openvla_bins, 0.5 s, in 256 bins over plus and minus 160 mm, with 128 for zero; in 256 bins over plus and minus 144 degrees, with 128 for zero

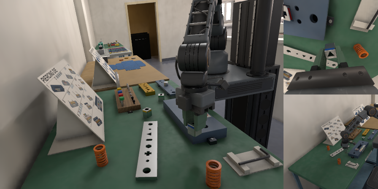R 153 81 529, 11 93 34, 54 24 -81, 30. Base. Camera 371, -11 -93 -34

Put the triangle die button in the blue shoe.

130 109 158 124 99 117 0 128 128 128
